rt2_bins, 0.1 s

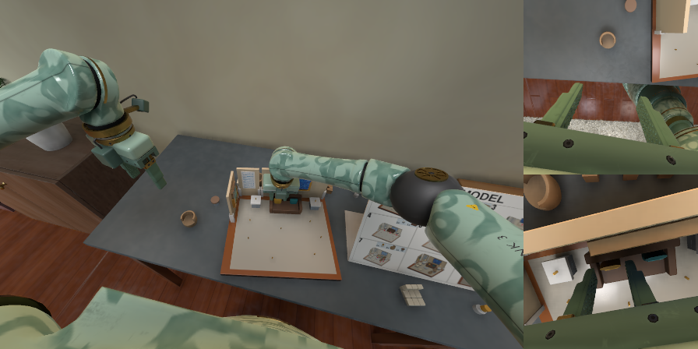R 507 34 89, 15 3 -99, 16 -99 -1, 38. L 339 331 322, 0 0 -100, -21 -98 0, 71. Base. Head 12 49. Camera 119 16 649, 65 13 -75, 20 -98 0

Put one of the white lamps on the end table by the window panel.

0 125 122 138 128 130 128 160 128 128 128 128 128 128 90 128 128 128 128 128
